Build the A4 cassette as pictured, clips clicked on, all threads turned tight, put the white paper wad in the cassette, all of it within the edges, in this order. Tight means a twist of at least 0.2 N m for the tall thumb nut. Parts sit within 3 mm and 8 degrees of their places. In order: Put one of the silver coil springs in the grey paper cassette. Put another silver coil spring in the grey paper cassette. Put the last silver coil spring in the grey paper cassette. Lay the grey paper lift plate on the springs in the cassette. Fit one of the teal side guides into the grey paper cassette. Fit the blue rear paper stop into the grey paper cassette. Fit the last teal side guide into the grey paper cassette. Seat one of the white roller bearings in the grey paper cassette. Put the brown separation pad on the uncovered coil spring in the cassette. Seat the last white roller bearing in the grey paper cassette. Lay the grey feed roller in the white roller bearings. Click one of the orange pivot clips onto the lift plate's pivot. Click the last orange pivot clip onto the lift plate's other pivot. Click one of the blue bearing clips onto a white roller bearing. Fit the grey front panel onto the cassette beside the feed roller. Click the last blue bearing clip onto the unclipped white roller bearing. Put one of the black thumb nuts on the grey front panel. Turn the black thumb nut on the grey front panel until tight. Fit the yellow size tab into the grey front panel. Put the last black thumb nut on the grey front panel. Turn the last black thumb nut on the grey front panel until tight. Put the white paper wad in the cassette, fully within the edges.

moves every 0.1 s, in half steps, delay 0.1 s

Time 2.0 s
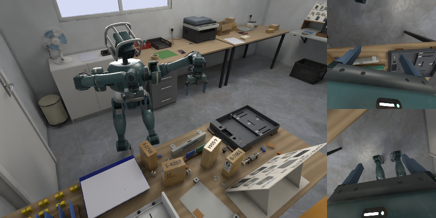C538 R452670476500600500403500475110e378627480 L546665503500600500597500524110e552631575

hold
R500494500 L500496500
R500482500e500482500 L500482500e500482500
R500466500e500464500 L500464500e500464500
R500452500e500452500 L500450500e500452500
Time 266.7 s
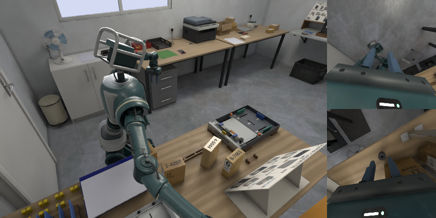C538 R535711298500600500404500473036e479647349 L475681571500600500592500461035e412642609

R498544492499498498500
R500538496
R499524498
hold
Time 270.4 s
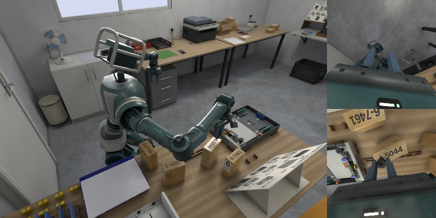C538 R567674422500600499419499441025e516640371 L475681571500600500592500461035e412642609

R540500638502490499500
R538502637500488500500
R538500637500488500500
R539504636501488497500
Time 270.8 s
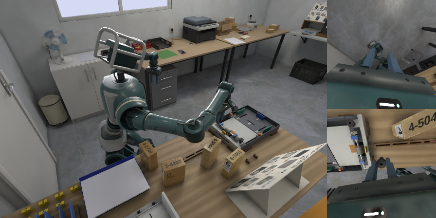C538 R575674451499600500424499435025e530638394 L475681571500600500592500461035e412642609

R539520632501490497500
R534544618501490497500
R522582577
R511610533502496499500
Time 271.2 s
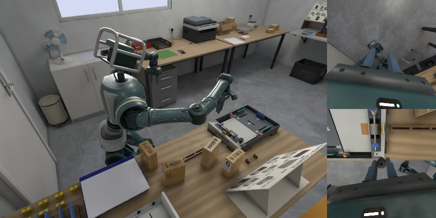C538 R582679478499600500429499429025e536638421 L475681571500600500592500461035e412642609

R505602504
R502568499
R501534497
R501516497
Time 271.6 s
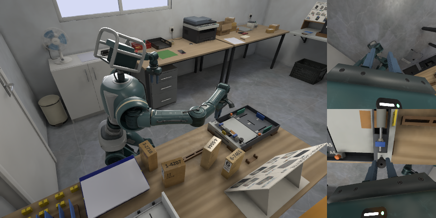C538 R583698483500600500430500428025e537647424 L475681571500600500592500461035e412642609

hold
hold
R500500500
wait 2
R499500503
R497502506
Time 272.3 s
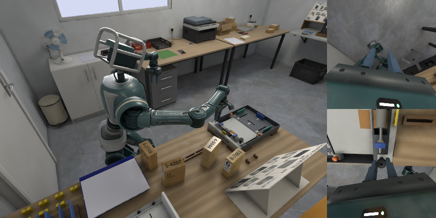C538 R584700482500600500430500428025e537648423 L475681571500600500592500461035e412642609

R496504509499502498500
R495506507
R497508506
R499510503
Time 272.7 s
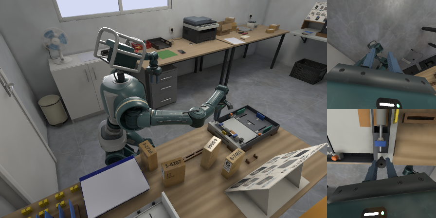C538 R583701484500600500430500429025e537648424 L475681571500600500592500461035e412642609

R500510500
R500510500
R500510500
R500510500
